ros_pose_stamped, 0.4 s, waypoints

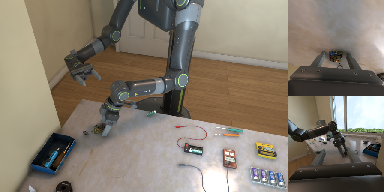R 556 140 132, -12 99 0, 99 12 0, 70. L 589 343 15, 36 -13 -93, 34 94 0, 71. Camera 820 1009 754, -43 -65 -63, -85 53 3
right_pose: {position: {x: 0.5557, y: 0.1403, z: 0.1317}, orientation: {x: -0.469, y: -0.528, z: -0.469, w: 0.531}}
right_gripper: {position: 0.0704}
left_pose: {position: {x: 0.5889, y: 0.3426, z: 0.0149}, orientation: {x: 0.169, y: 0.967, z: -0.034, w: 0.190}}
left_gripper: {position: 0.0710}

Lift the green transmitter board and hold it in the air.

right_pose: {position: {x: 0.5559, y: 0.1403, z: 0.1316}, orientation: {x: -0.468, y: -0.528, z: -0.469, w: 0.531}}
left_pose: {position: {x: 0.5891, y: 0.3423, z: 0.0147}, orientation: {x: 0.169, y: 0.967, z: -0.034, w: 0.190}}
left_gripper: {position: 0.0129}
